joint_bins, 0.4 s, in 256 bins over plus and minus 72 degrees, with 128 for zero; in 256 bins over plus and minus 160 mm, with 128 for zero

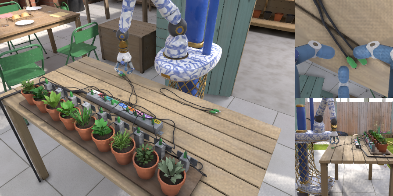R joints 45 30 -3 135 6 15 31, 278 -236 42, 1 0 -100, 10 -100 0, 32, tips 0 -24 133, 21 12 133, -21 12 133. Torso joints 563. Base. Camera 1179 636 736, -64 -50 -58, -60 80 -1

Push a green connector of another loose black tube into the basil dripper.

129 130 128 127 128 127 127 58 128 128 128 128 128 128 128 128 128 128 128 128 128
